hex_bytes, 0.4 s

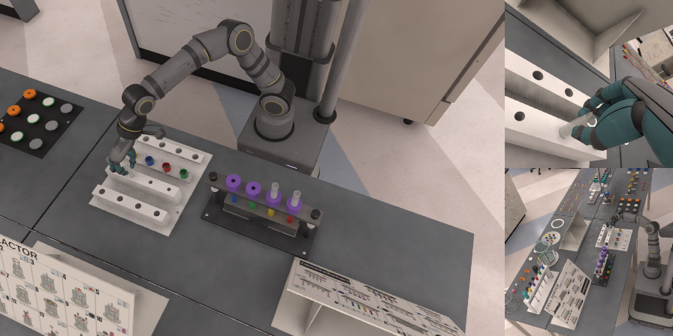R -333 878 507, 0 100 0, -68 0 -74, 9, tips 14 31 104, 19 54 104, 3 51 103. Base. Camera 990, 2 86 50, 100 -2 0

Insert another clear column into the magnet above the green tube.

8068006EF800800800FFF7F97DE80E80080080080380E809800800800
